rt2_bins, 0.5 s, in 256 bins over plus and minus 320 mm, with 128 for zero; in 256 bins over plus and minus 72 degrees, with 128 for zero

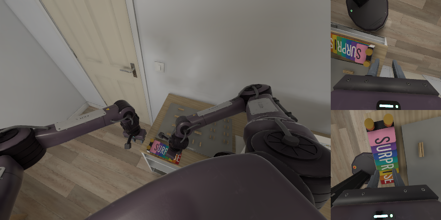R 303 -154 76, 14 11 -98, 61 -79 -1, 37. L 435 -4 116, 1 1 -100, 59 81 1, 37. Base. Head -26 51. Camera 125 -35 753, 56 -27 -79, -44 -90 0

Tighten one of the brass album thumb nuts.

0 116 114 120 132 123 136 170 112 112 118 128 128 133 169 128 128 128 128 128
